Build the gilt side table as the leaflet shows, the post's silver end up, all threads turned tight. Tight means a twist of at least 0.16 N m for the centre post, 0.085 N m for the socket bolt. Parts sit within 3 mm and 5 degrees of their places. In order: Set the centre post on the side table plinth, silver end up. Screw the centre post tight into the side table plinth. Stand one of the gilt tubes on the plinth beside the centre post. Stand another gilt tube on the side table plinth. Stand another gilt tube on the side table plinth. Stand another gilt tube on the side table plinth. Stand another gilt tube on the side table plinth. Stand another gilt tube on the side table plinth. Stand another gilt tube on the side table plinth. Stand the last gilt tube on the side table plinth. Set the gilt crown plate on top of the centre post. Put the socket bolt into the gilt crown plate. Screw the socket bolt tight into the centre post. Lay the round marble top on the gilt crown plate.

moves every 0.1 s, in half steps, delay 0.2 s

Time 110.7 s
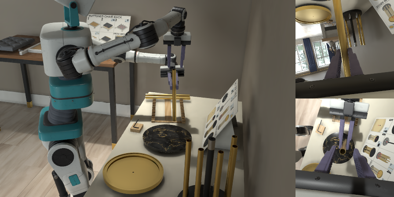C525 R534632635500599516600501499050e497575559 L534659631502522403600496501019e458637701

R500498500501500498460 L499456502
R500500500500500500460
hold
R500500500500500500460
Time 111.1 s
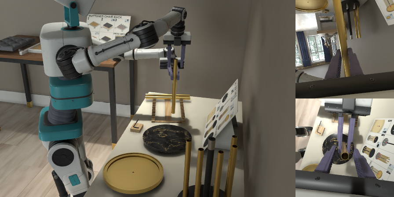C525 R534632635500598517600500499050e497575559 L534646631505519402600500505019e456636705

R498500499500500500475
hold
R500500500
hold
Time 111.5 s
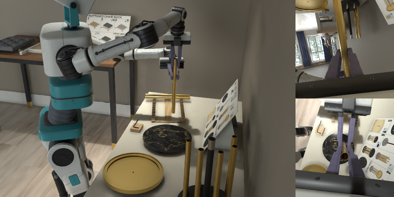C525 R534632635500598517600500499019e497575559 L534646631505518402600500505019e456636705

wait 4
R501502498
hold
L500498500
R500500500
L500498500498500499511
hold
hold
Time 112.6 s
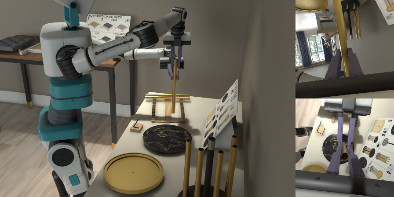C525 R534633635500598517600500499019e498575558 L535646631505519402600500505019e456636705

L500498500500500500500
L498500508
L497494546504502497500
R502498492 L494490581506504494500
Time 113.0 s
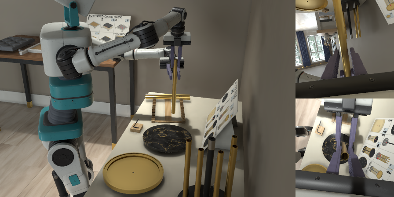C525 R534633635500599517600500499019e498575559 L535646631505518402600500505030e456636705

R513504455500502500500 L492500578515512481500
R526510411500504500500 L489518558528522470500
R531512389500506500500 L486532551534526466500
R531512389500508500500 L484542562534526466500
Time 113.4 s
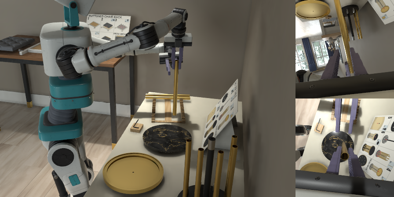C525 R536634629501599517600500498019e498575555 L533646646501526403599489498030e457632708

R530512395499506502500 L482554579536526467500e508460511
R530512395499506502500 L481562585537526470500
R531512394500506500500 L480568591539526471500
R532512392500506500500 L480572599539526471500
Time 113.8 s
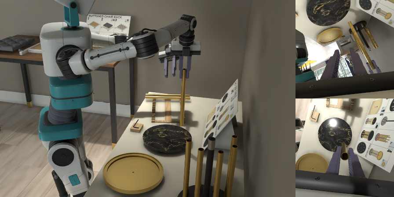C525 R543637604501598518600500493019e497578535 L530656661493552415591469474030e460623709

R532512392499506502500 L480574603538528473500
R531512394498506499500 L483576607538528475500
R531512394498506499500 L485574608538528475500
R532512392500506500500e483506464 L485572608538528477500
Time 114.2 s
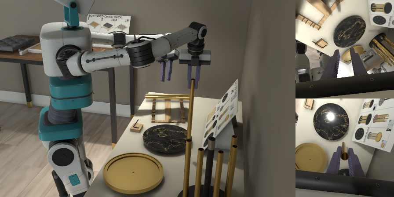C525 R551640581502598518599500488019e494581521 L525672683491575434575462446030e458620714

R532512392500506500500 L486572609539528478500e475500530
R532510395498508499500 L488572610539530478500e471500532
R531512394498508499500 L490568606539532478500
R531512394498506499500 L493566601538532480500
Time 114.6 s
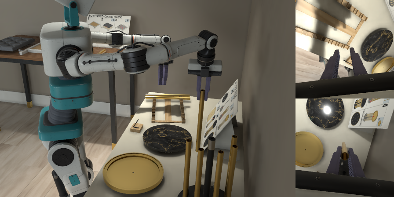C525 R558643557503598518599500483019e489584512 L522688707494592461555470422030e453620719

R532512392498506499500 L497560594538534480500
R532514395500506500500 L498556588537534482500
R530512403500506500500 L500548571535532482500
R529510409498506499500 L501542557531530485500
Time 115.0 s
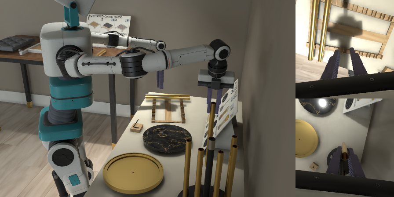C525 R564646533503598517598500478019e488587509 L520702729502599489528489405030e446622725

R521506436 L502540547531532485500
R508502473 L504542539531536485500
L504530523523528487500
L501512510510514494500
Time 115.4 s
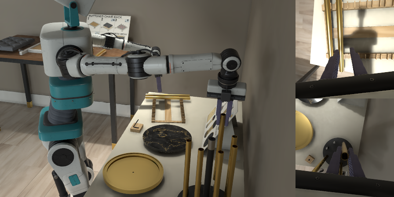C525 R569648516504598518597501475019e492590515 L521712741514598512503512401030e440625729

hold
hold
hold
hold
hold
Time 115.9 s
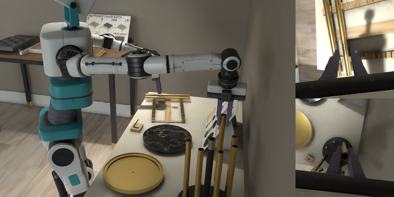C525 R570648516504598517597500475019e493590515 L521714744519597518494519402030e436627731

R499498502
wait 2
L500504500
R499508497 L501522503500498500500
R497518496 L500540504
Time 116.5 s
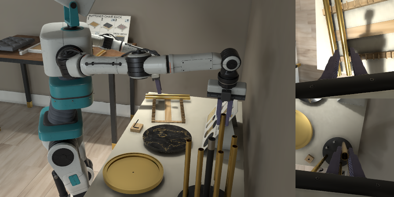C525 R569648516504598517597500475019e492590515 L521714743519597517494519402030e436627731

R499520497 L501548507
R500518500 L500548509501500498500
R499520502 L500542509
R498522499 L501534507
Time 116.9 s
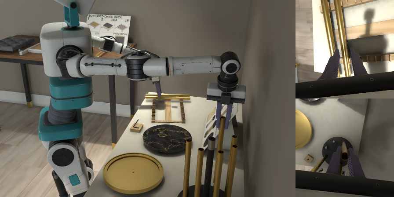C525 R569651516504598517597500475019e492591514 L521722744519597518495519402030e438630728

L500520504
R500502500
hold
hold
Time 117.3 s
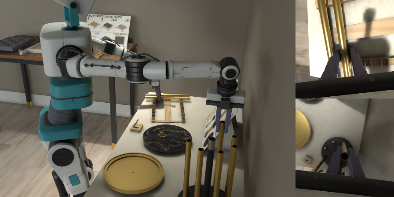C525 R569655516504598517597500475019e492593512 L521729746519597518495519402030e440634725

R500514500 L500500500500500500470
R500528500
R500532500
R500526500
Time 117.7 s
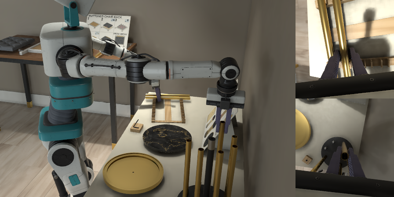C525 R569656516504598517597500475019e492593513 L521729746519596518495519402030e440634725

R498518499
R498510499498502499516 L500500500
R500502500
R501500498500500500500
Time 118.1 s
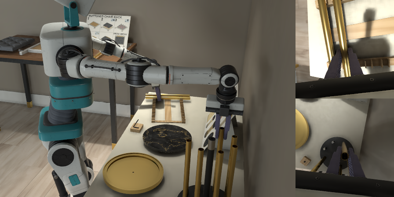C525 R569662516504598517597500475019e492596512 L521729746519596518495519402019e440634725

hold
R500500500
hold
R500492500500500500515 L500494500
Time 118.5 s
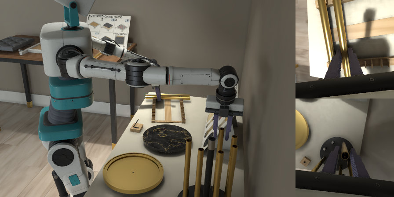C525 R569663516505598517597500475035e491596511 L521729746519596518495519402019e440634725

R500450500 L500460500e494474519
R499410506498498499500 L501424498497498501500
R484416537496494500500 L498416487487486507500
R473448574492488502500 L495426468476474514500
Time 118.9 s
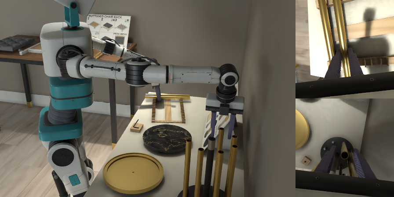C525 R569658516505598517597500475050e491594512 L521726746519597518495519402019e439632726

R467472594492488502500 L494432440471466520500
R463480605495490502500 L494434415467464523500
R462484607497492501500e496478503 L495434397465466522500
R461486609497494501500 L496438386468468521500
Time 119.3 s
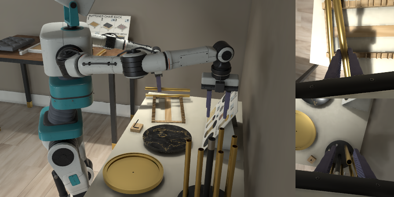C525 R565645530503599512598499482050e489587509 L520710739507600505511505401019e442625727

R461488609496494503500 L499444381468470521500
R463488610498494504500 L501448377468470521500e533490473
R463488610499494502500 L503450377470470522500
R464488608497494501500 L503452377471472520500
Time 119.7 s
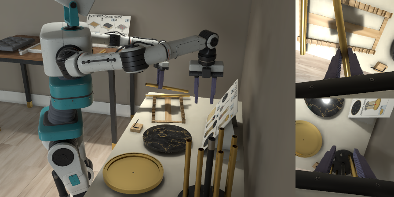C525 R556642553503600508599498487050e489582512 L519696715492598481537485408019e450622722

R462490607497494501500 L506454376469472519500
R461490609499494502500 L508458377468472521500
R463488610499494502500 L511458376467472523500
R464488608497496501500 L512456374466472525500e516512466
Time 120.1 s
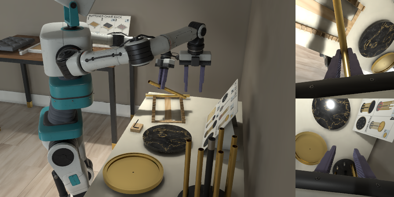C525 R548639577502600506600499491050e493579521 L520686687484588456559473424019e456622715

R465490606497496501500 L513458380466470525500e514514471
R464488608497494501500 L517458386466468525500
R462488607497494501500 L516460395465468527500
R462488607497494501500 L515460406464468528500
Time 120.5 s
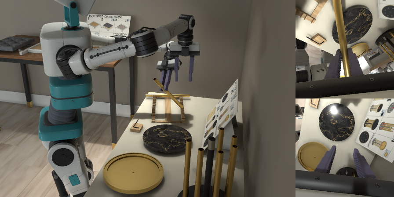C525 R540637601501600504600499495050e497576537 L522677660481570432579470447019e460625707

R464488608497494501500 L516460420465468527500
R466488600497494501500 L516462433467470527500
R478492561498496499500 L514462449466468529500
R494498519 L514460462467470527500
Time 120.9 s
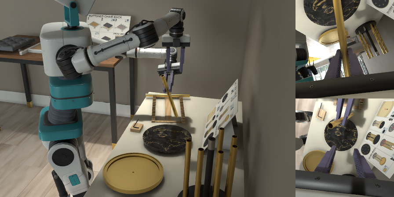C525 R532634625500600501600500499050e497574558 L526668639487546412594479475019e459633703

L510454478474476522500e471528520
Re498494495 L505444491481482517500e477514526
L503436499490490510500e485498524
R497498501500500500460 L500432500e498484517
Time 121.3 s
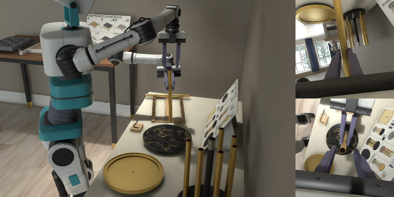C525 R529633633500600500600500501050e496573566 L529659630500523403600496499019e454641704

R498500499500500500460 L500456500498500499500
R500500500500500500460 L500484500
hold
hold
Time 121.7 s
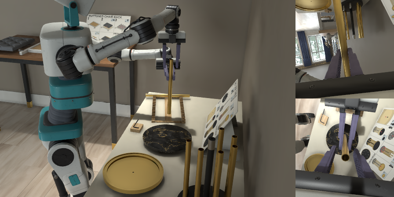C525 R529633633500600500600500501050e495572566 L529646630504518402600500504019e452639708

R500500500500500500471
hold
hold
hold
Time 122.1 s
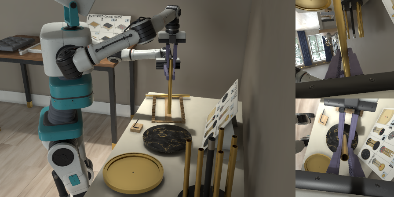C525 R529633633500600500600500501019e495573566 L529646630504518402600500504019e452639708

hold
hold
hold
L500500500500500500511
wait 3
L499496522
L497488564504502497500
R503500474 L495492584510506490500
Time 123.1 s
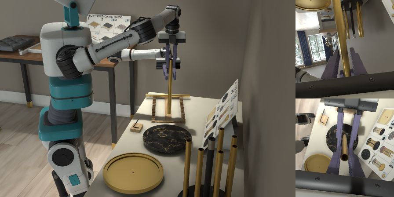C525 R529633633500600500600500501019e495573566 L529646630504518402600500504030e452639708

R507506429 L494506565521516477500
R509510396 L494520549530522471500
R510512385 L491528550533524468500
R508512388 L490540568533524468500
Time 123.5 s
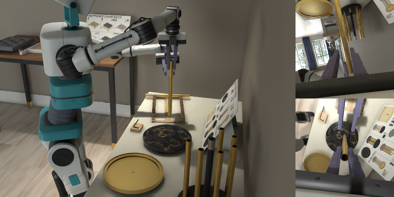C525 R529634626501600500600499501019e496572559 L528645645501526403600491498030e453634712

R507512392 L491548579535524469500
R507512390 L490554586536524472500
R508512388 L490558593538524473500
R510512389 L491562600537526474500e500468512
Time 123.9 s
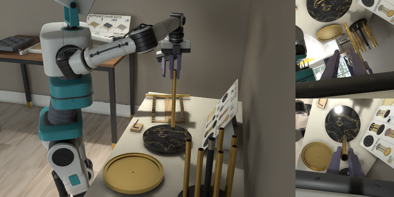C525 R532637601501600500600499501019e496574535 L526654659493550414592471476030e456626713

R510510389 L491564604536526476500
R509510391 L492566607536524476500
R509512391 L493566605535524478500
R507512390 L492564607534524480500
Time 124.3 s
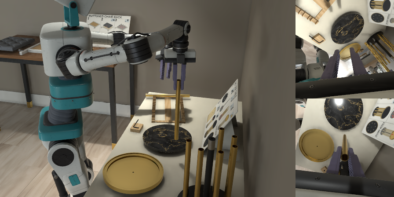C525 R534640577500600500600500501019e490578516 L524667680490573432579464450030e456620715

R508512388e457516440 L494562606534524480500
R510512389 L494564606533526481500
R509510391 L494564606533528481500
R509512391 L494562606535528482500
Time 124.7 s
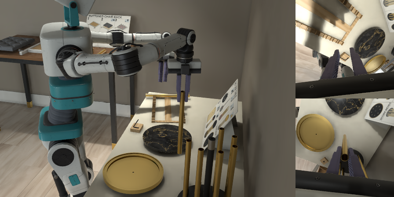C525 R536643552500600500600500501019e481582501 L522681704493589454562468428030e454619719

R509512391 L494562606537528482500
R509512391 L497562601536530481500e472510526
R510512389 L500560596535534482500
R506510414 L501556587535534482500
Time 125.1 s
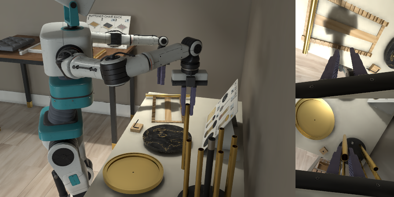C525 R538646528500600500600500501019e473587492 L521695727498598480540482410030e450621722

R503504461 L501552573535534482500
R501496494 L503548561534536484500
L505544546531538485500
L504532527525528488500
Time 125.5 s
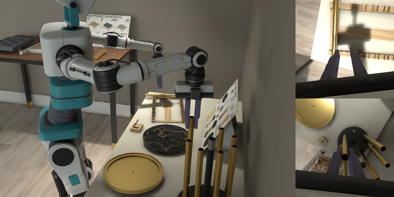C525 R539648510500600500600500501019e468590488 L521708747509599505514504401030e443624727

L501514510512512495500
hold
hold
L501500498498500499500
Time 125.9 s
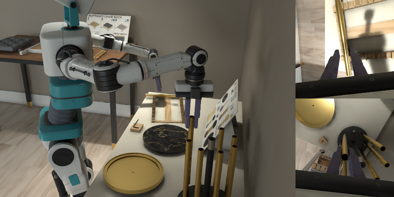C525 R539648510500600500600500501019e468590488 L521715753519596519495521402030e438627729

hold
hold
R500510500503500499500 L498520504
R499520497 L497542505
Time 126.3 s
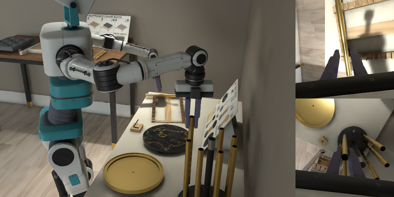C525 R539648510500600500600500501019e468590488 L522715753519596519495520402030e438627729

R499522497 L499550506
R501520498 L500546509
R500520500 L501542510
R500520500 L501536507
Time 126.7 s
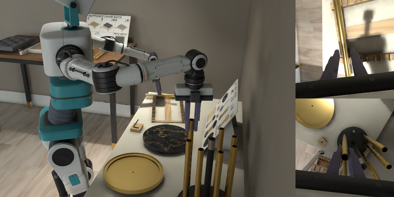C525 R539651510500600501600500501019e468591487 L521722754519596518495520402030e440631726

R498514499 L500520504
hold
L500500500
L500500500
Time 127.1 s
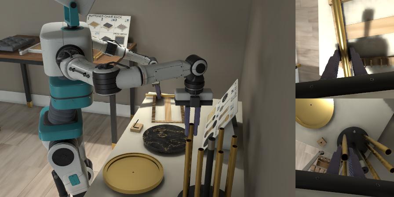C525 R539655510500600501600500501019e468592487 L521729756519596518495520402030e443634722

R502500501 L500500500500500500470
R502512501
R500526500
R500530500
R500528500
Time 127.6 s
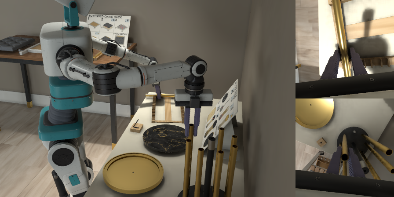C525 R539657510500600501600500501019e468593487 L521729756519596519495520402030e443634722

R500518500
R500510500500500500517
hold
hold
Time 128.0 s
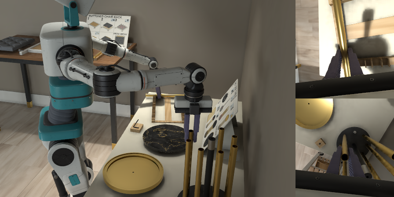C525 R539663510500600501600500501019e468594487 L521729756519596519495520402019e443634722

hold
R500492500500500500514 L500494500
R500450500e499484502 L500462500
R498408508e502470505 L502428496498498499500
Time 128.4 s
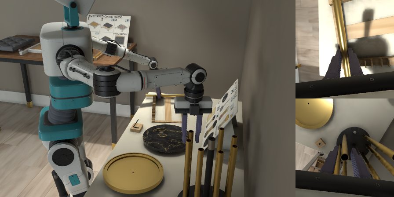C525 R539663510500600501600500501036e468594487 L521729756519596519495520402019e443634722

R495414543e511470513 L497418485488486505500
R494444581e523474521 L492426464477476513500e517462507
R495468605 L494434431470470518500e526466494
R492478614 L494436403467468519500e525474491
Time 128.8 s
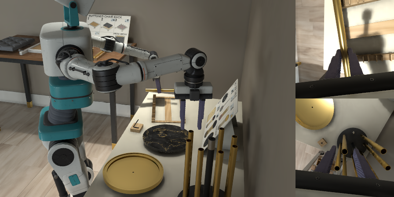C525 R539648514501600501600499501050e469589488 L521717754516597516499516401019e440629727

R490482615 L492442389468470517500e518484492
R491482616 L495448383471474516500e520490488
R493486617 L497454380473476517500e523494483
R493486617 L499458376473476517500e521496482
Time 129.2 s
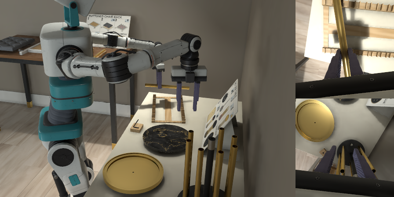C525 R537642538500600500600500501050e476584495 L519703735502600496521495402019e445623726

R492486614 L502460376474478515500
R492486614500500500500 L503460377475480516500
R493484617 L503462377475480516500
R493486617 L505464378475480516500
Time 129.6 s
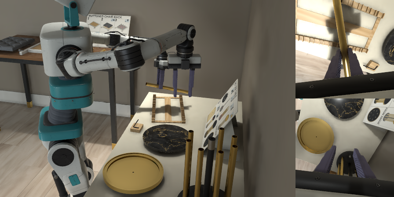C525 R536639564500600500600500501050e486579508 L519694709492597476540481410019e449622722

R491486616 L507466379474480518500
R492484614 L510466378474478518500e525506466
R492484614 L511466379475478516500e523508467
R493484608 L513466380474478518500e520510463
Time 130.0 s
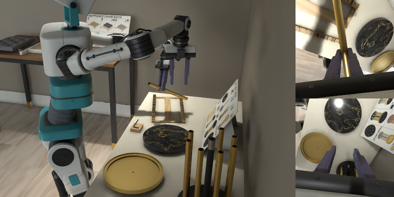C525 R534636590500600499600500501050e494575527 L520686682485589457556472422019e455624715

R496490566 L513466380473478520500
R498498520 L516466379473476520500
L517464377472474521500
L518462380469474524500
